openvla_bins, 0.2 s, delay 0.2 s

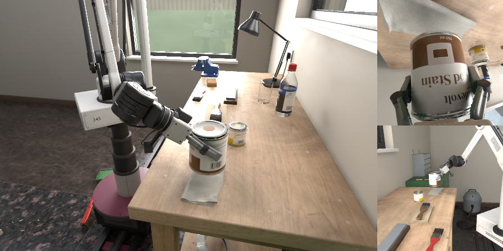R 59 56 652, 75 43 50, -31 -44 84, 106. Base. Camera 479, 0 -89 -46

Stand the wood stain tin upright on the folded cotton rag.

128 131 130 128 128 128 194 128 128 128
